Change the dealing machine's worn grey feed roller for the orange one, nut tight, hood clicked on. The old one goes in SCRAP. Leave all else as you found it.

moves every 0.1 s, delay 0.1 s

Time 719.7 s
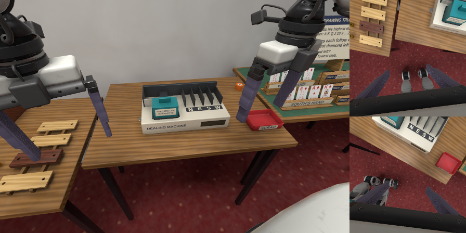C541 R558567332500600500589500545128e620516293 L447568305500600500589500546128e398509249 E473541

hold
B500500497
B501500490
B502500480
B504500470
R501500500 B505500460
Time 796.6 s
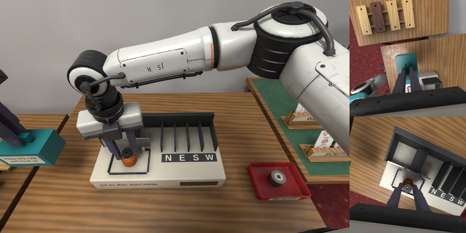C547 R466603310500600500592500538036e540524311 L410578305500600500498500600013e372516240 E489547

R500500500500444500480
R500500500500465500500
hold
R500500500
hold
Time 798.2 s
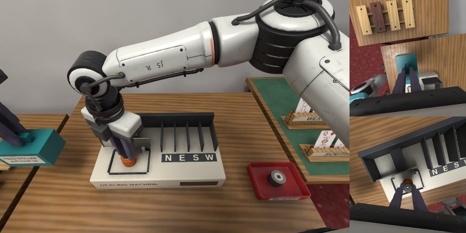C547 R466604310500600500578500437027e540520311 L410578305500600500498500600013e372516240 E489547

R500500500500559500500
R500500500500559500500e497491497
R500500500500559500500
R500500500500559500500
R500500500500559500500e497488495
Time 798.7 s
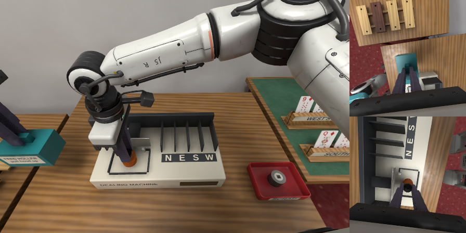C547 R466604310500600500488500401027e539516309 L410578305500600500498500600013e372516240 E489547

R500500501500560500500
R500500501500560500500
R500500501500559500500
R500500501500559500500
R500500501500559500500
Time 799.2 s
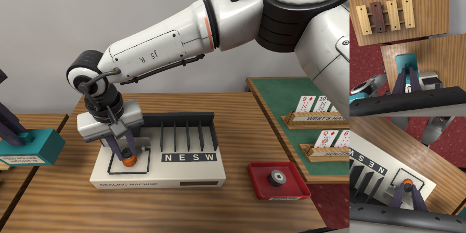C547 R466603309500600500402500479027e536509306 L410578305500600500498500600013e372516240 E489547

R500500501500559500500e493484491
R500500501500559500500
R500500501500559500500
R500500501500555499510
R500500501500534499500
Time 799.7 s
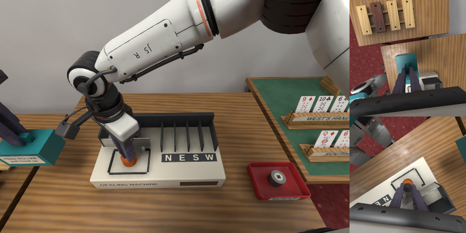C547 R466604310500600500438500579027e532501301 L410578305500600500498500600013e372516240 E489547

R500500501500512500500
R500500499500502500500
R501500499500496500500
R500500499500475500500
R500500500500452500500
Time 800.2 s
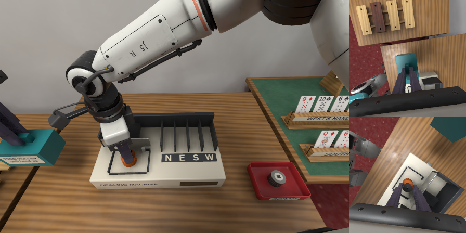C547 R466604310500600500454500589037e532501301 L410578305500600500498500600013e372516240 E489547

R500500500500442500500
R500500500500441500500
R500500500500441500500
R500500500500441500500
R500500500500441500500
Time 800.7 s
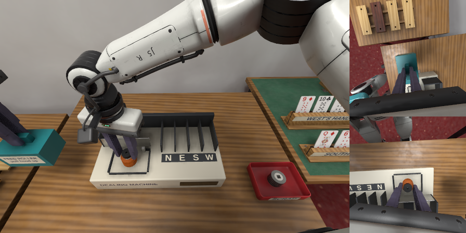C547 R466604310500600500400500495037e536510306 L410578305500600500498500600013e372516240 E489547

R500501500500441500500
R500500501500441501500
R500500500500441501500e504508504
R500500499500441500500
R500500500501441500500
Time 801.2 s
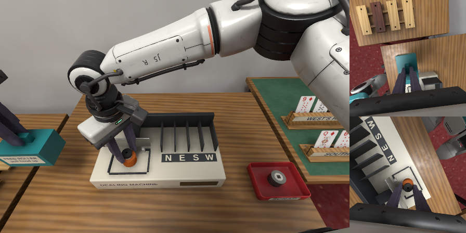C547 R466604310500600500461500408037e538515309 L410578305500600500498500600013e372516240 E489547

R500500500500441500500
R501500500500441500500
R500500500500441500500
R500500500500441500500
R500501500500441500500e499505501
